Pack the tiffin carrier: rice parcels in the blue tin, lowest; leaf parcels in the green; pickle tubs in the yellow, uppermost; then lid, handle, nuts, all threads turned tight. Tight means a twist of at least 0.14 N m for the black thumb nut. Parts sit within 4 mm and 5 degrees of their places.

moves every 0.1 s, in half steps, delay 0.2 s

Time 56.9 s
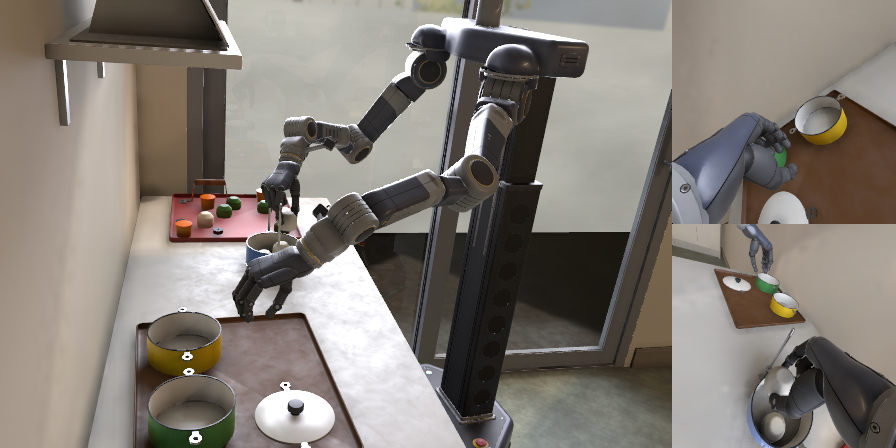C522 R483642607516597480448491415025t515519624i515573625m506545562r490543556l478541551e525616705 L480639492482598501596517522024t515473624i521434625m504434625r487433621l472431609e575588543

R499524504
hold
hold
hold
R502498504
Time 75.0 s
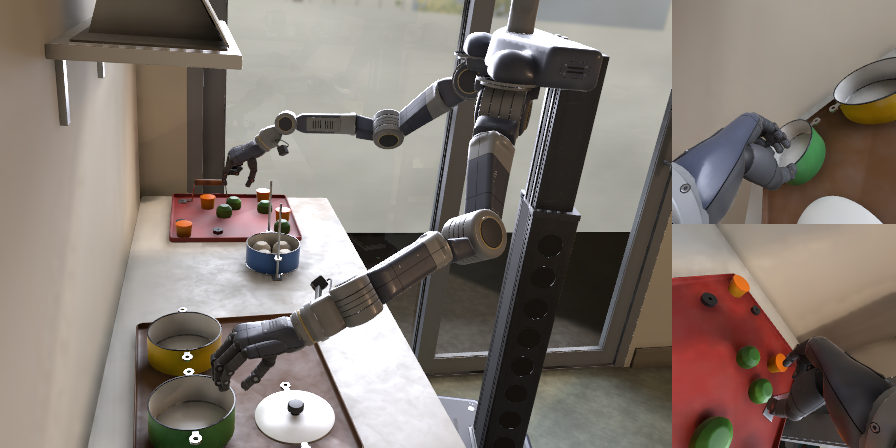C522 R439652700481596519407489464036t515511624i515581625m506544574r490540566l479539559e549602705 L474653460463593493591537518024t515473624i521434625m504434625r487433621l472431609e576606516

hold
hold
hold
hold
hold
hold
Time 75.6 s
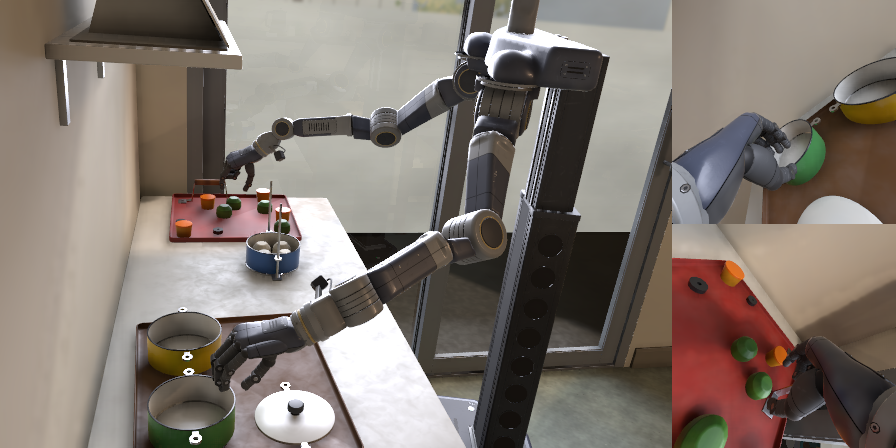C522 R437656703480596518407487466036t515511624i515581625m506544574r490540566l479539559e548601703 L474653460463593493591537518024t515473624i521434625m504434625r487433621l472431609e576606516

L502498501
hold
L502496501
L502496501
hold
L502500501
L502514501
L503528500
L503538500
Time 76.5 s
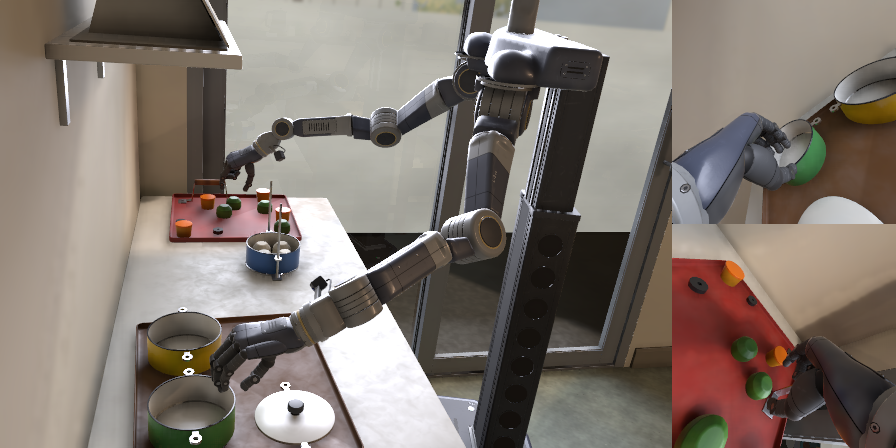C522 R437656703480596518407487466036t515511624i515581625m506544574r490540566l479539559e548601703 L474654460463593493591537518024t515473624i521434625m504434625r487433621l472431609e575606515

L502540501t500497500i500504500m500503500r500503500l500504500
L503530502t500496500i500505500m500504500r500504500l500505500
L503516502t500496500i500505500m500504500r500504500l501505500
L503504502499500502500t500496500i500505500m500504500r500504500l501505500
L503500502i500505500m500504500r500504500l501500500
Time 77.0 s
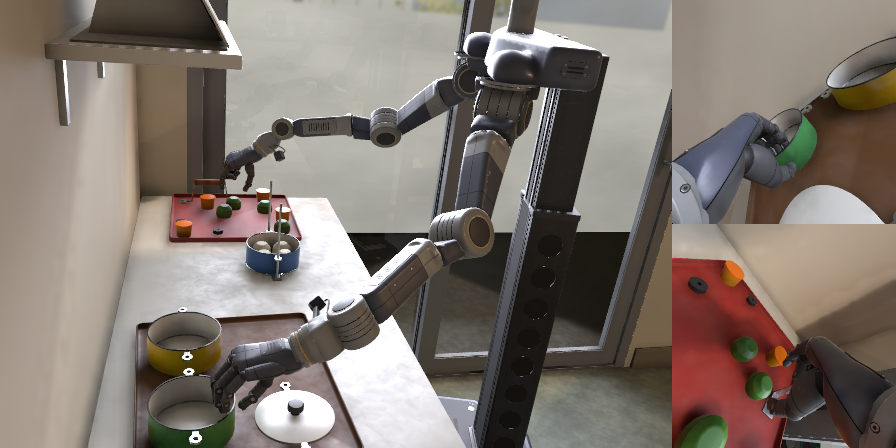C522 R437656703480596518407487466036t515511624i515581625m506544574r490540566l479539559e548601703 L474663460463593493591537518018t515470624i521438625m504437625r487436621l472435609e570606517

Lt500497500i500505500m500504500r500504500l500499500
Lt499496500i500505500m500504500r500504500
Li500506500m500504500r500504500
Lt500496500i500505500m500504500r500504500
Lt500501500i500502499m500504500r500504500
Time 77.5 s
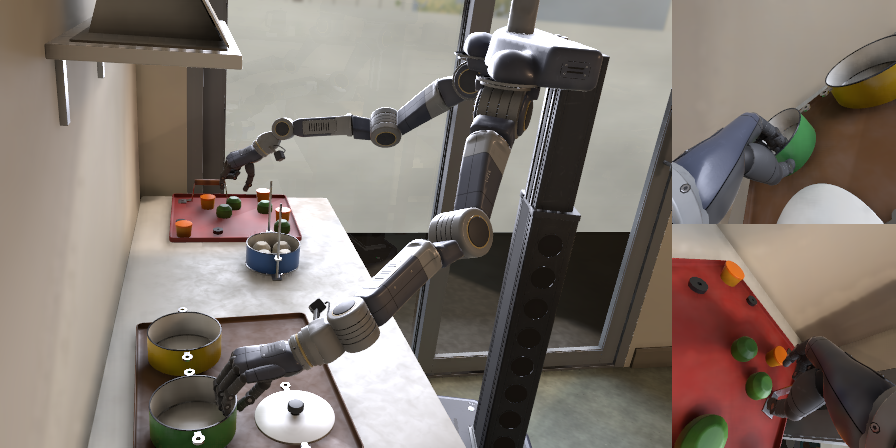C522 R437656703480596518407487466036t515511624i515581625m506544574r490540566l479539559e548601703 L474664460463593493591538518006t515465624i521445626m504443625r487442621l473435609e570606518

Lm500504500r500504500
L503496502t500495499i500505499m500499500r500507500
L503488502t501490497i500506498m500499499
L503480502t501486496i499508498m500500499r500502499
L503462510r501502499
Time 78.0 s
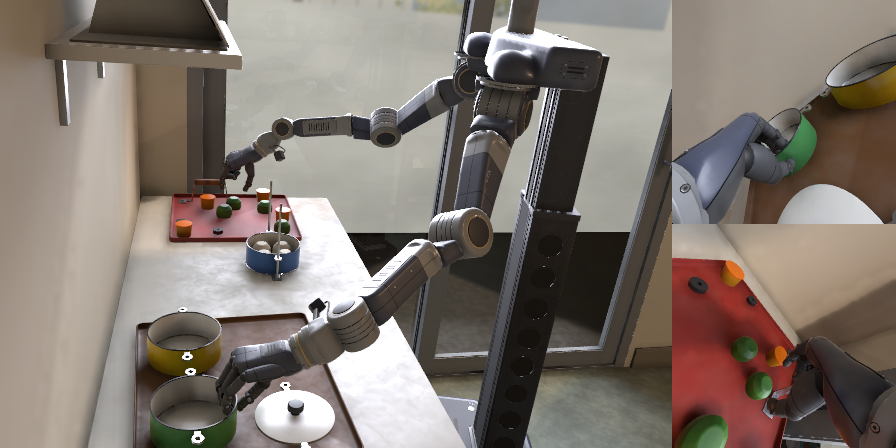C522 R437656703480596518407487466036t515511624i515581625m506544574r490540566l479539559e548601703 L474663460463593493591538518003t515466625i521447626m504447625r487449622l472435609e570606518

L504446524
L507434546500502500500i500508497e554516499
L510430569i500506497e559518503
L511432584e555524514
L510436594e544526522
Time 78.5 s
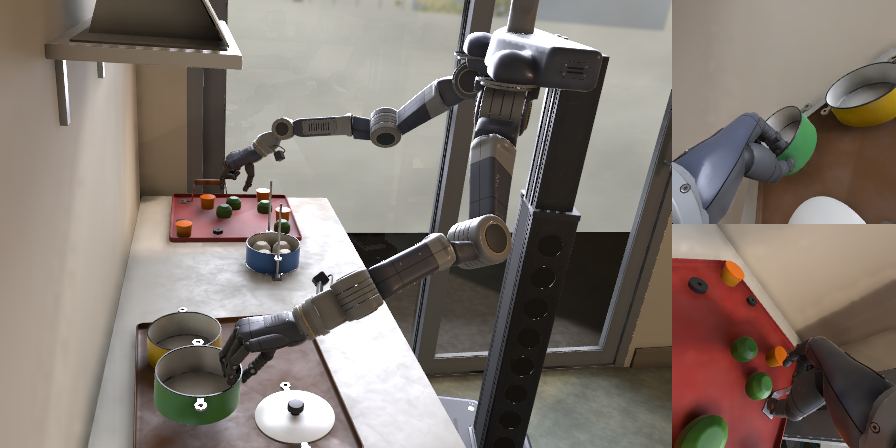C522 R437656703480596518407487466036t515511624i515581625m506544574r490540566l479539559e548601703 L475651466464593493591537517001t515464624i521449626m504448624r488449622l472435609e579609517

L510442599500502503500
L511448600
L512452603500502500500
L513454604t500489496r500504498
L513458604e506522535
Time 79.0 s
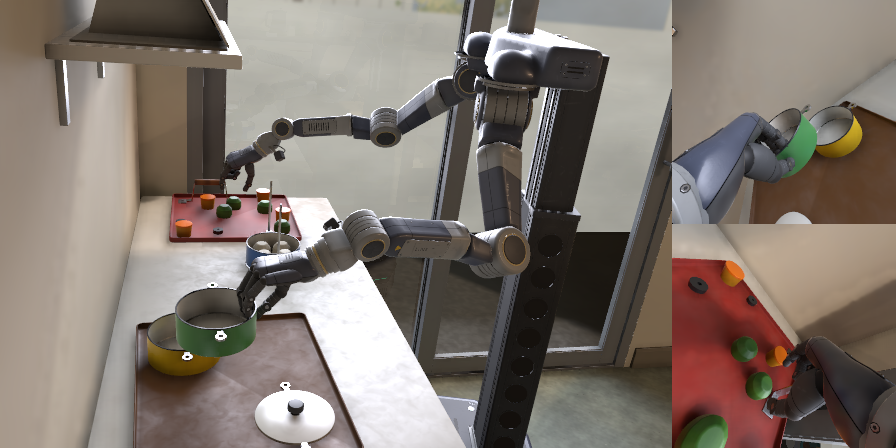C522 R437656703480596518407487466036t515511624i515581625m506544574r490540566l479539559e548601703 L478636492463593493591538516001t516464624i521448626m504448624r488449622l472435609e591617524

L513460604502502501500
L512462605
L512466605500502500500
L512468605500502500500
L513468607e489510524
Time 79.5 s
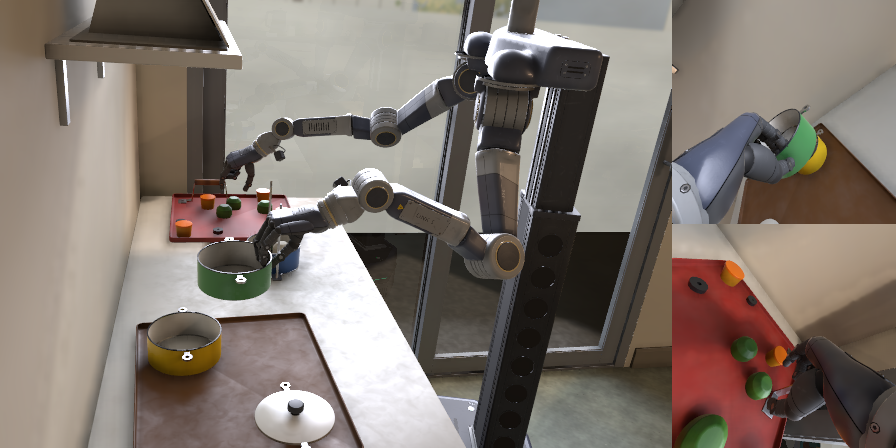C522 R437656703480596518407487466036t515511624i515581625m506544574r490540566l479539559e548601703 L481626521463593493591538516001t516464624i521448626m504448624r487449622l472435609e593623535

L513470607500502500500
L513472607
L513474607500502500500
L513474607
L513476607500502500500e458494495
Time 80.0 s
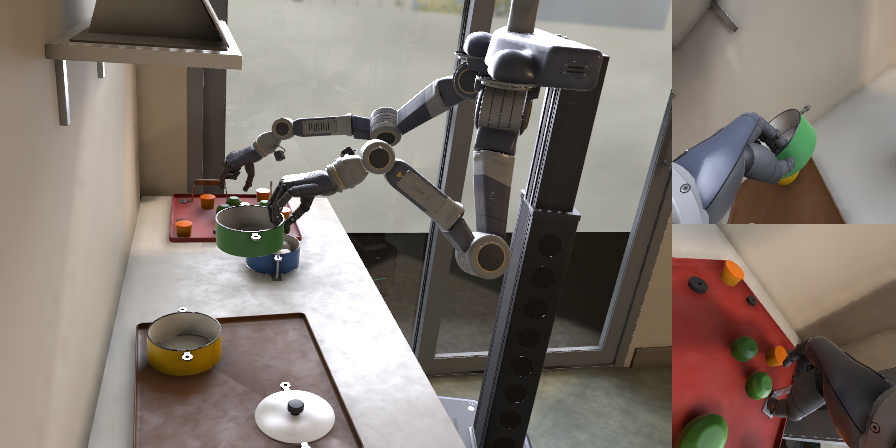C522 R437656703480596518407487466036t515511624i515581625m506544574r490540566l479539559e548601703 L484618550463593494592537514001t516464624i521448626m504448624r487449622l472435609e589627544

L513478607t499489497i499507498r501504498e447488490
L512480605e435486495
L513482607500502500500e425484502
L513484607e419480513
L512486608499502502500e418478525
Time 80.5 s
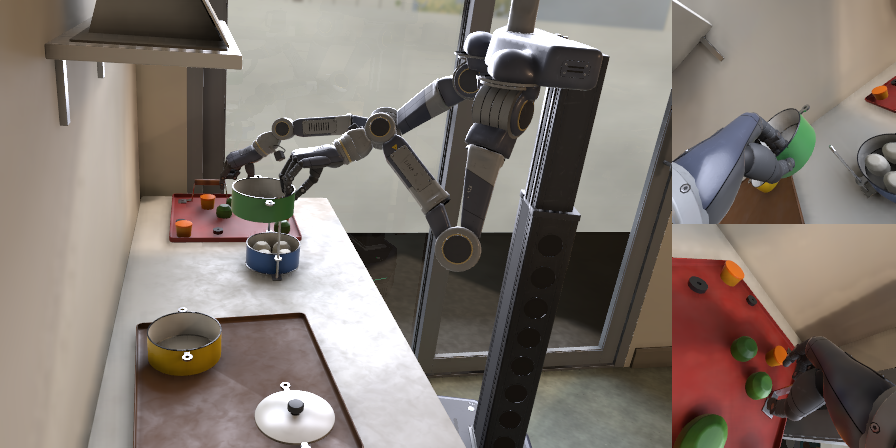C522 R437656703480596518407487466036t515511624i515581625m506544574r490540566l479539559e548601703 L487612580463593494592537514001t515464624i521447626m504448624r487450622l472435609e577625544

L514492609e421476537
L515500608502502501500e429478546
L514516597e453486547
L512534580500502500500e479496540
L508546545e507508518
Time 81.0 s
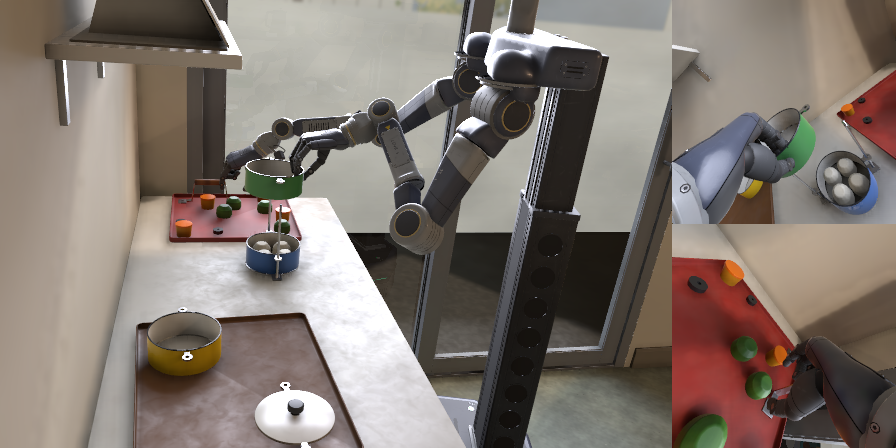C522 R437657703480596518407487466036t515511624i515581625m506544574r490540566l479539559e548601703 L490611610463593495592538513001t515464624i521448626m504448624r487450622l472435609e555619553

L505550514
L502538497
L502522497
L502510497
hold
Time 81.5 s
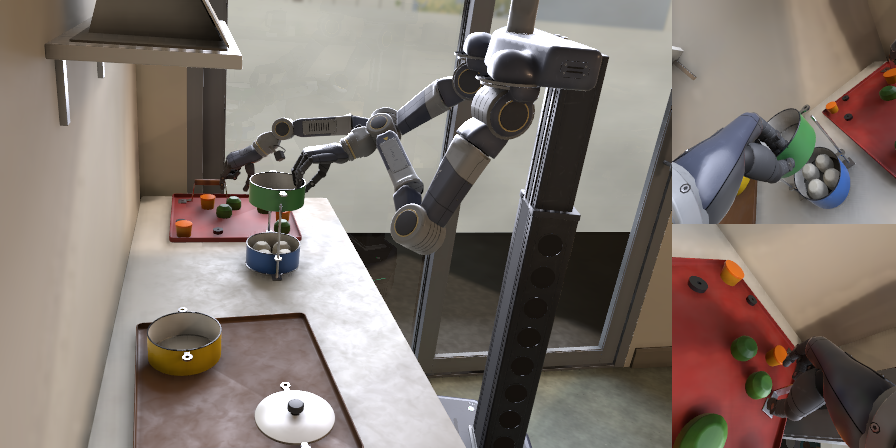C522 R437657703480596518407487466036t515511624i515581625m506544574r490540566l479539559e548601703 L491623618463593495592537512001t515464625i521448626m504448624r487450622l472435609e557621557

L503498500
hold
hold
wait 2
Lt498489496i500506498
L502498497
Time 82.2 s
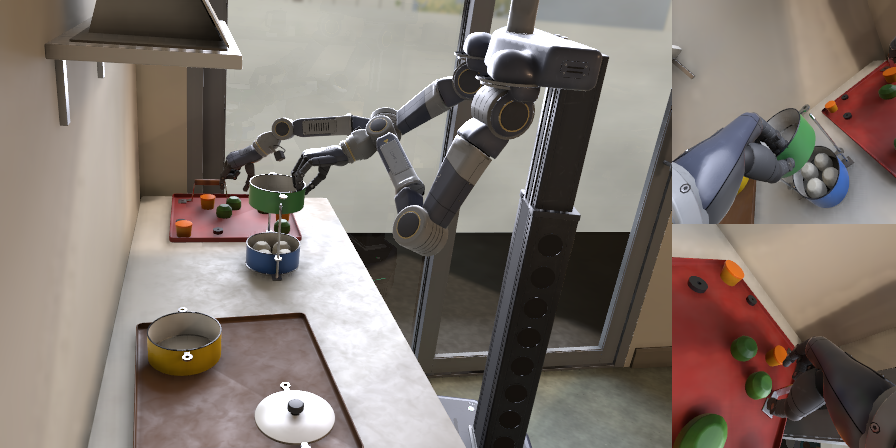C522 R437657703480596518407487466036t515511624i515581625m506544574r490540566l479539559e548601703 L491624618463593495592537512001t515464625i521448626m504448624r487450622l472435609e558622557

L502498494
hold
hold
L503498500
L503500500
L501504498
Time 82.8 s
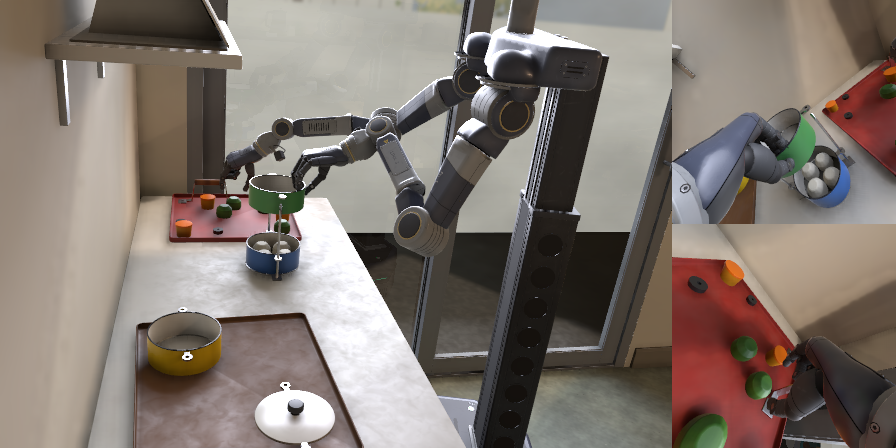C522 R437657703480596518407487466036t515511624i515581625m506544574r490540566l479539559e548601703 L491624617463593495592537512001t515464624i521448626m504448624r487450622l472435609e558622557

L500508500500500500500
L498508499501502498500
L498508499
L500506497
L501504498
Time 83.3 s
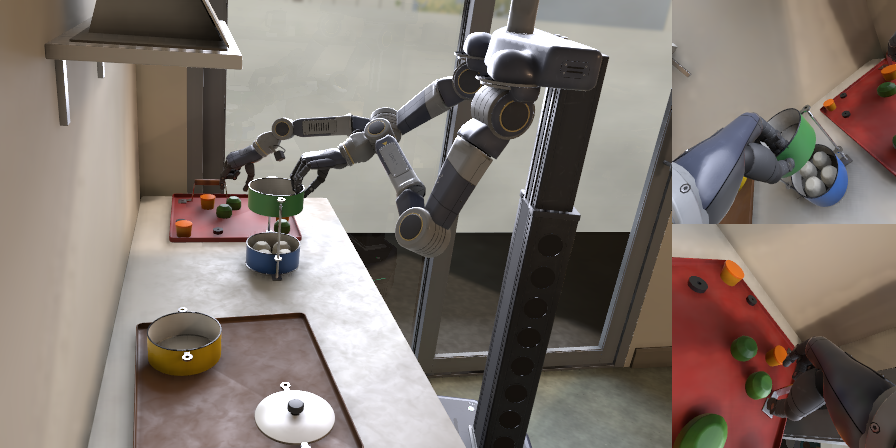C522 R437657703480596518407487466036t515511624i515581625m506544574r490540566l479539559e548601703 L491626618464593496593536511001t515464624i521448626m504448624r487450622l472435609e559622556

L502502497
hold
L506498499
hold
L504500501
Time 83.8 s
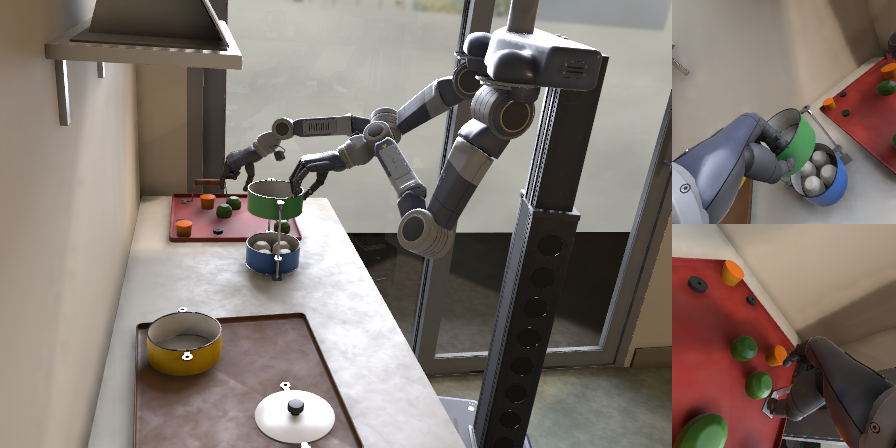C522 R437657703480596518407487466036t515511624i515581625m506544574r490540566l479539559e548601703 L490627617464593496593536511001t515464624i521448626m504448624r487450622l472435609e561623556

L502500501
hold
L500498500
L501502498
L502506497
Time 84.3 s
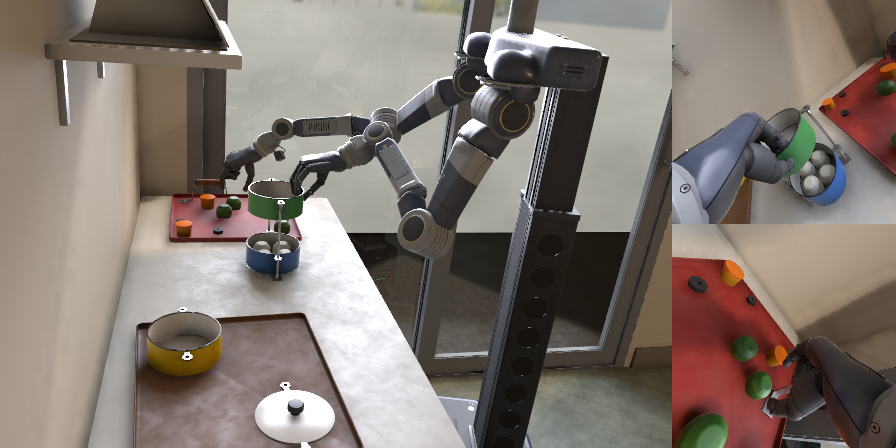C522 R437657703480596518407487466036t515511624i515581625m506544574r490540566l479539559e548601703 L491628618464593496593536511001t515464624i521448626m504448624r487450622l472435609e561623556

hold
hold
hold
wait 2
R504514495 L504514498
R503532492503500500500 L504534498e518506493
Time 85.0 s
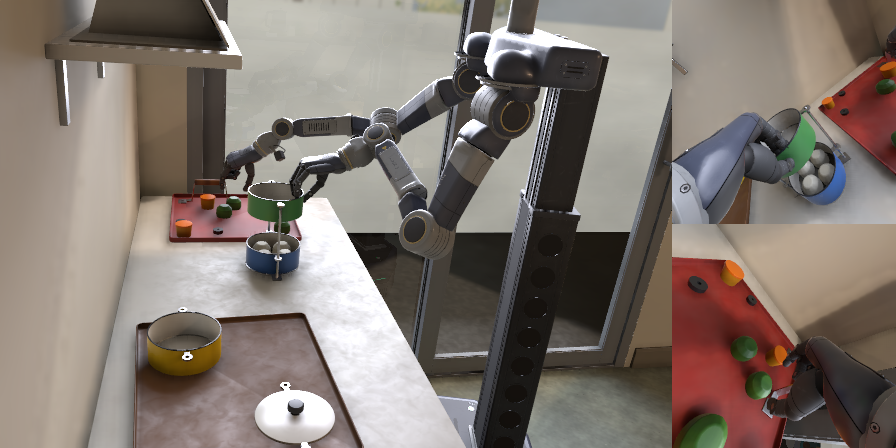C522 R437657703480596518407487466036t515511624i515581625m506544574r490540566l479539559e548601703 L491629618464593496593536511001t515464624i521448626m504448624r487450622l472435609e562623556

R505544494 L501556498
R502544497t500504500i500496500 L501568498
R504532498t500512500i500488500 L504564498
R504516498t500512500 L504550498
R504506498t500502500i501498500 L503534500
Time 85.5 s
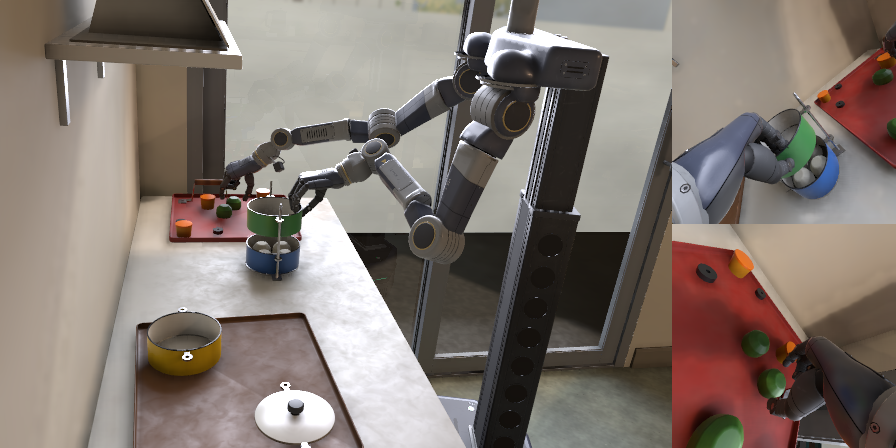C522 R437666702481596519407488466035t515512624i515581625m506544574r490540566l479539559e546601700 L490640617464593496593536511001t515464624i521447626m504448624r487450622l472435609e568626555

Rt501505499i501494499m500500498r500500498l500500499 L501520498500498500500t500492497i499505498
Rt501511498i501488498m500500497r500500497l500500497 L501510498t500497499i500502499r500501500
Rt501512498i501487497m500500497l501500497 Lt500501500i500499500m500499500r500499500l500499500
Rt502515497i502484496m500500497r500500497 Lt500502500i500497500m500497500r500498500l500497500
Ri502485497m500500497r500500497l501501498 L503500500t500503500i500496500m500496500r500496500l500496500
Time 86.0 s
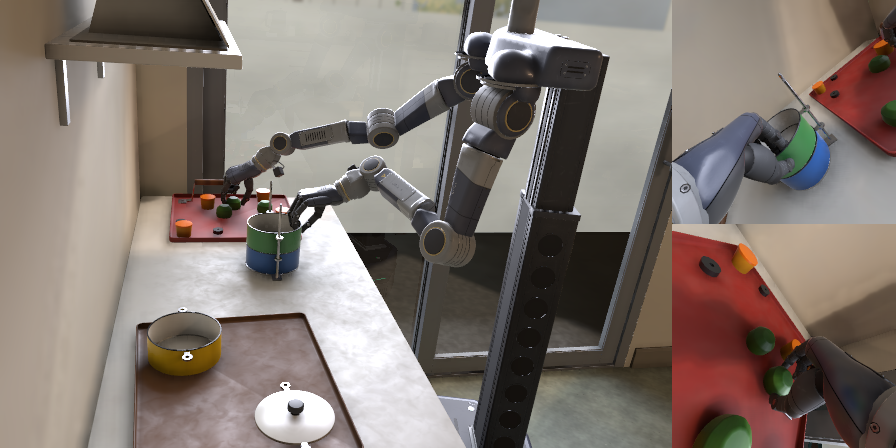C522 R437668702481596519407488466025t515519624i515574626m506544572r490540564l479539558e545601698 L491650617464593496593536512002t515465624i521448626m504448624r487450622l472435609e573628556

Rt502515497m500500497l500500498 Lt500504500i500495500m500495500r500495500l500495500
Rm500500497r500500497l500500498 Lt500509500i500487500m500490501r500487500l500492500
Rm500500497l500500498 Lt500505500i500490500m500491501l501495500
Rm500500497r500501497l500501498 Lm500493501r500491500l501500500
L501498498l500504500
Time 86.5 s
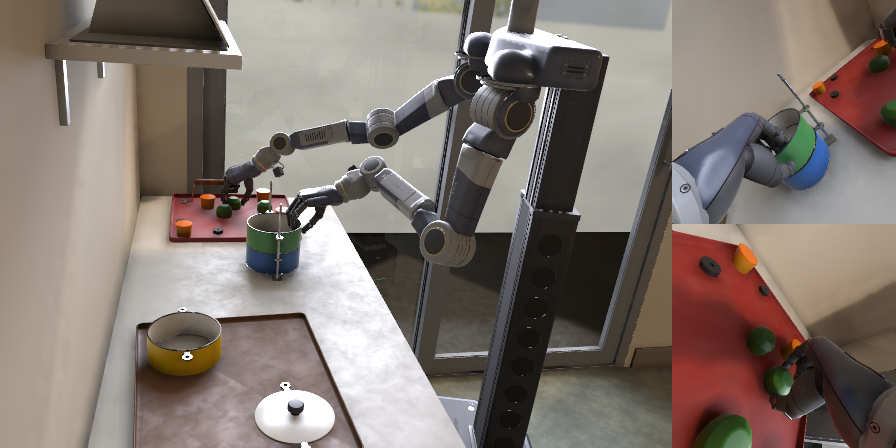C522 R437668702481596519407488466024t515519624i515574625m506544567r491540560l479539554e545601698 L491650618464593495593536512015t515470624i521440626m504441624r487442622l472429609e573628556

Rm500501498r499501498l500501499 Ll500505500
R504496498 L501496498l500503500
R502484497500502500500 L501482498e486494495
R503468492500504500500m500500499r500501499l500501499 L502462497e479492494
R503448480499510502500 L502440494500502500500e472490494
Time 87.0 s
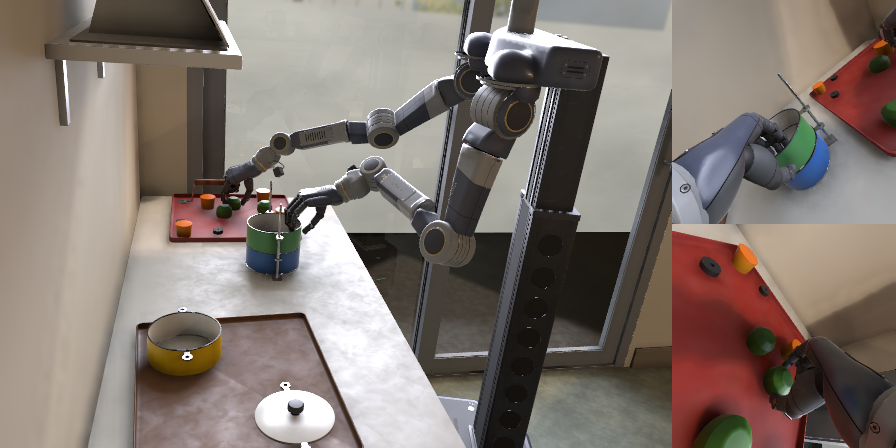C522 R437668702481596519407488466025t515519624i515574625m506545564r490541557l479541552e545601698 L491649617464593495593536512024t515473624i521433626m504434625r487433622l472431609e573628556

R505436464500514500500 L500422487e465488493
R508426448500516500500 L495410474500502500500e464484487
R509420436500520500500 L490410457500502500500e469482481
R515422428500520500500 L486420436500502500500e482486471
R518426425500520500500 L481436420500504500500e498490463
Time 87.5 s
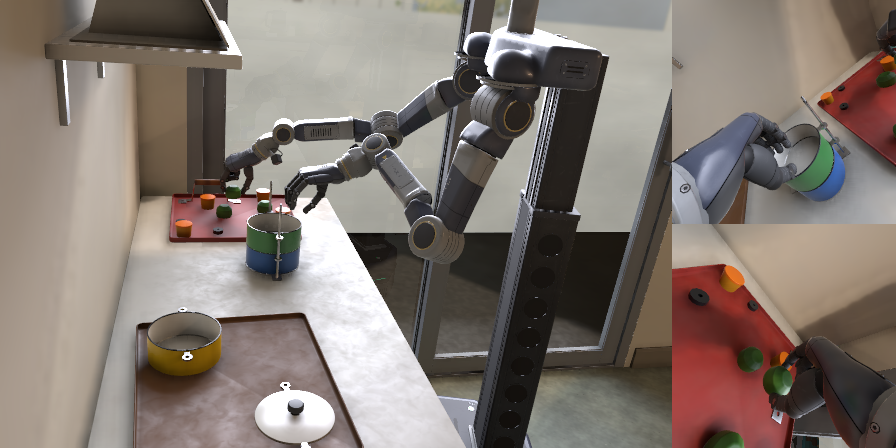C522 R437654695482596521404488475025t516519624i515574625m506545563r490542556l478542551e549603702 L490632615464593496593536511024t515473624i521433626m504434625r487433622l472431609e566625554

R520430425500522500500 L477456409e518496461
R522430423500520500500 L475474402502502501500e532500462
R527432422498520499500 L476490398502502501500e544504466
R530434422500520497500 L476502398500502500500e548504471
R533438422501520498500 L476514400500502500500e547504476
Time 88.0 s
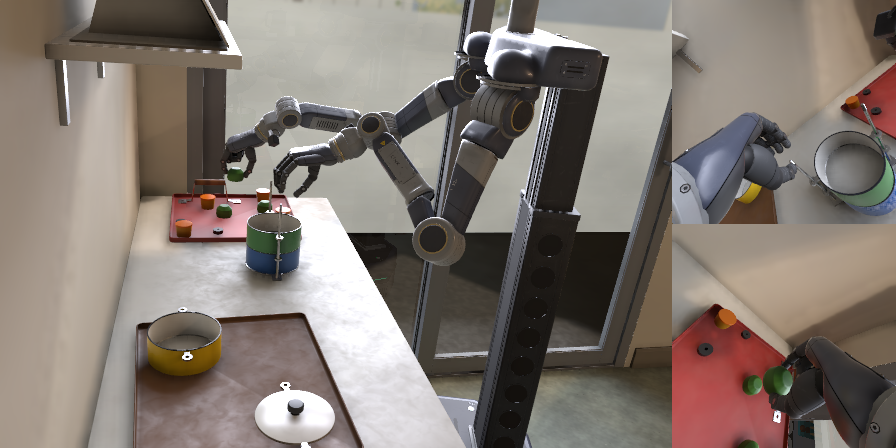C522 R442634675486596524401487494025t516519624i515574625m506545563r490542556l478542551e546603697 L484617593464593497593536508024t515473624i521433626m504434625r487433622l472431609e568623545

R537442420500520500500 L476520400499502502500e544502479
R541446421500520500500 L476526400499502502500e539500479
R546450422500520497500 L476530403e532496479
R550456420500520497500 L478534404500502500500
R554464420500520500500 L477536406
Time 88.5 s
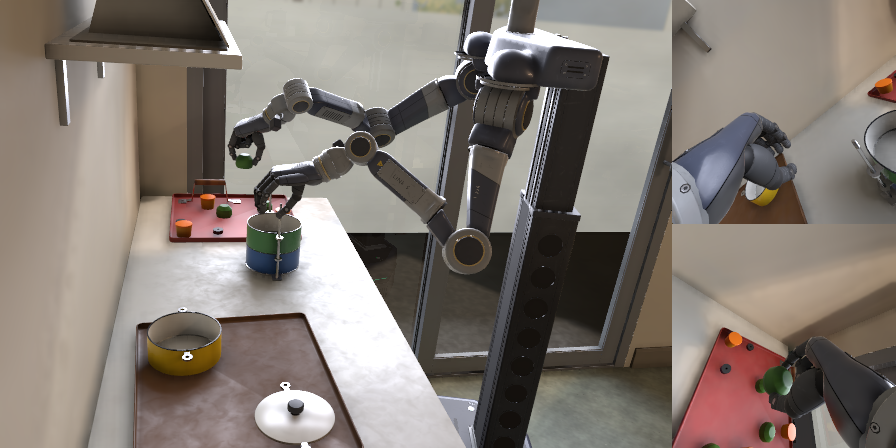C522 R451618654491596525402487514025t516519624i515574625m506545563r490542556l478542551e539598686 L476621565464593498593536506024t515473624i521433626m504434625r487433622l472431609e580623538

R561476421500520500500e487482442 L477540406500502503500
R564490423501520498500 L478542407500502503500
R565514429500520497500 L479544410500502500500
R563536438498520499500 L479546413500504500500e498472460
R554560453500520500500 L479550416e493470459
